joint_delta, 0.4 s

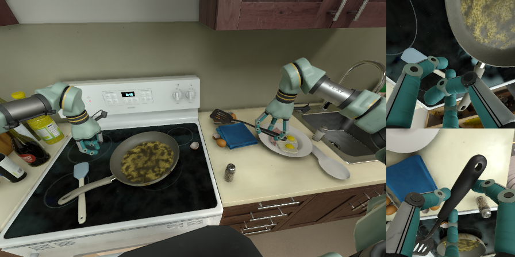R joints 86 68 -75 95 -135 124 34, 476 -453 244, 4 -1 -100, -63 78 -3, 44, tips 0 -8 145, 33 24 147, -32 24 148. L joints 99 30 -110 68 -105 94 -91, 615 243 188, 0 0 -100, -13 -99 0, 21, tips 0 -28 101, 12 -7 147, -12 -7 147. Torso joints 465. Base. Head -15 40. Camera 109 -24 651, 74 -20 -65, -27 -96 0

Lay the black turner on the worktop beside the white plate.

R529513461534540458183485t500523486i499483498m502483498 L500500500499500500500499t500499502i500500500m500500500 B500500500 E500500
